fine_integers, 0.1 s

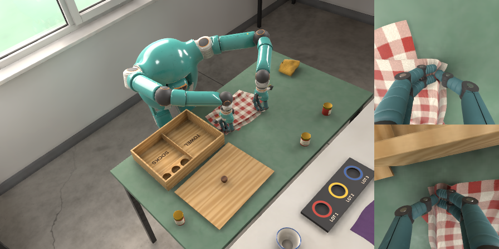R 530 73 14, -3 0 -100, -100 -8 2, 0, tips 0 -5 142, 12 7 144, -12 7 144. L 509 313 14, -2 -1 -100, 100 7 -2, 0, tips 0 5 142, 12 -8 144, -12 -7 144. Base. Camera 1565 -564 1368, -64 26 -72, 49 86 -13
52988,7287,1421,22964,-21214,-319,0,0,-471,14163,1151,694,14359,-1151,675,14351,50872,31311,1445,-21327,-22952,254,0,0,550,14189,1151,-772,14379,-1152,-682,14404,0,0,0

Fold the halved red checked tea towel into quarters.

52931,7240,1526,22956,-21213,-319,0,0,1284,13076,1152,-752,13670,-1151,-696,13724,50761,31291,1496,-21318,-22945,269,12,0,-1282,13098,1152,793,13691,-1151,802,13721,-7,14,0
